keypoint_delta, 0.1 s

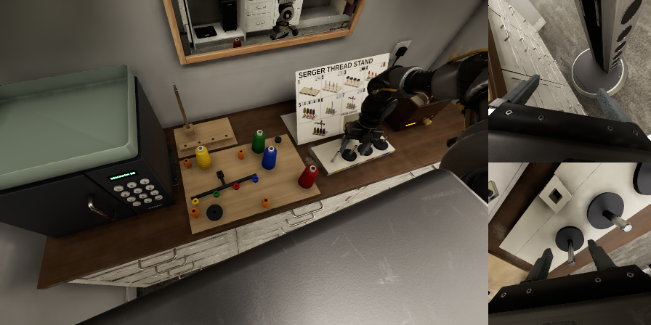R 430 658 480, -3 98 -17, 99 0 -16, 68. L -214 711 -78, 65 75 17, -39 51 -77, 110. Base. Head -22 57. Camera 1620, 0 84 54, 100 0 0

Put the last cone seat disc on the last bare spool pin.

R476455494496500504505500501 L500500499 B500500500 E501500
